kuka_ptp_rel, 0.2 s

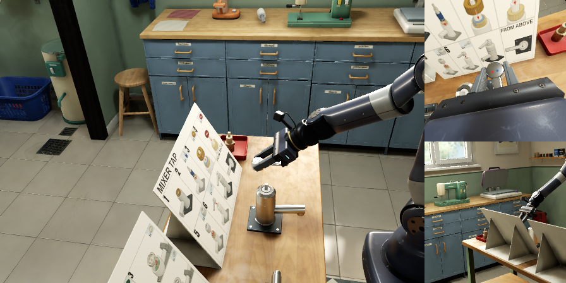R joints 42 15 113 75 28 82, 464 -224 950, 76 -7 -64, -10 -100 0, 37. Torso joints 410. Camera 501 655 1649, 9 -81 -58, -100 -7 -6

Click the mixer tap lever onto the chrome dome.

PTP_REL {A1 -4.49, A2 -7.03, A3 2.20, A4 -10.02, A5 -1.81, A6 13.76}
GRIP(0.2)
